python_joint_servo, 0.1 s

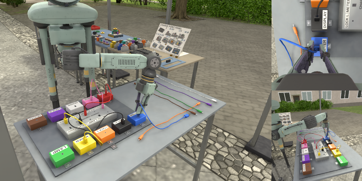R joints 8 108 -94 88 -82 103 -32, 696 265 86, 12 -30 -95, -94 -35 -1, 17. Torso joints 618. Base. Camera 1465 -74 628, -82 34 -46, 37 93 3
arm.servo_j([0.132, 1.882, -1.633, 1.538, -1.429, 1.798, -0.553])
arm.gripper.move(0.017)
torso.move(0.618)
base.move(0.000, 0.000, 0.000)

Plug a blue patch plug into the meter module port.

arm.servo_j([0.131, 1.867, -1.647, 1.542, -1.439, 1.783, -0.550])
arm.gripper.move(0.008)
